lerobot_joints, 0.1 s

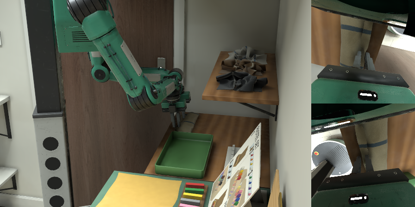R joints 27 1 -70 73 18 -83 -3, 454 81 822, 13 -5 -99, 92 -36 13, 14. L joints 3 8 -18 90 9 -82 -93, 497 180 824, 14 -5 -99, -92 35 -15, 14. Torso joints 882. Base. Camera 113 -1744 1629, 12 93 -35, 99 -13 -1
{"right_j1.pos": 27.2, "right_j2.pos": 0.6, "right_j3.pos": -69.8, "right_j4.pos": 73.4, "right_j5.pos": 17.9, "right_j6.pos": -82.8, "right_j7.pos": -3.1, "right_grip.pos": 12, "left_j1.pos": 3.4, "left_j2.pos": 8.2, "left_j3.pos": -18.0, "left_j4.pos": 90.0, "left_j5.pos": 9.3, "left_j6.pos": -82.1, "left_j7.pos": -93.2, "left_grip.pos": 13, "t1.pos": 881.6, "forward.pos": 0.0, "left.pos": 0.0, "turn_left.pos": 0.0}

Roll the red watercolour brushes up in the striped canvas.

{"right_j1.pos": 26.8, "right_j2.pos": 0.2, "right_j3.pos": -69.8, "right_j4.pos": 73.1, "right_j5.pos": 18.5, "right_j6.pos": -83.1, "right_j7.pos": -3.2, "right_grip.pos": 12, "left_j1.pos": 2.7, "left_j2.pos": 8.0, "left_j3.pos": -17.2, "left_j4.pos": 90.3, "left_j5.pos": 9.2, "left_j6.pos": -83.1, "left_j7.pos": -93.9, "left_grip.pos": 13, "t1.pos": 882.2, "forward.pos": 0.0, "left.pos": 0.0, "turn_left.pos": 0.0}
